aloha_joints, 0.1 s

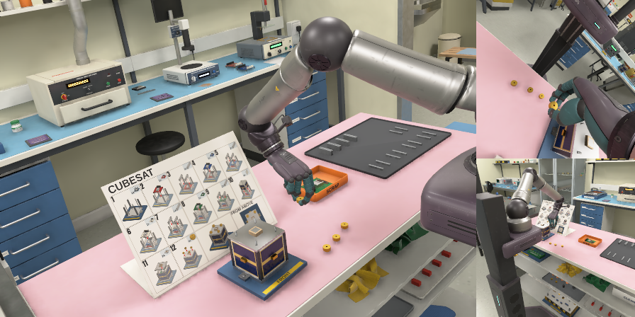R joints -35 65 -34 73 -149 -90 -11, 493 120 1001, 0 0 -100, -99 -11 0, 10, tips 16 35 124, 24 61 125, 5 60 125, -11 42 56, -22 42 51. Torso joints 851. Base. Camera -223 833 1585, 73 -55 -41, -64 -75 -14
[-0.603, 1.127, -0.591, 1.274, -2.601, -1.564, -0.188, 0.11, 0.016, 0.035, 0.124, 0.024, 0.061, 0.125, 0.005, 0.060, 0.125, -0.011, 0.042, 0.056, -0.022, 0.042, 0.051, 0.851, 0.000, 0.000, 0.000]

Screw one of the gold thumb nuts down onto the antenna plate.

[-0.907, 1.176, -0.800, 1.292, -2.652, -1.555, -0.585, 0.00, 0.016, 0.057, 0.115, 0.022, 0.049, 0.120, 0.005, 0.048, 0.120, -0.011, 0.043, 0.056, -0.022, 0.042, 0.051, 0.851, 0.000, 0.000, 0.000]
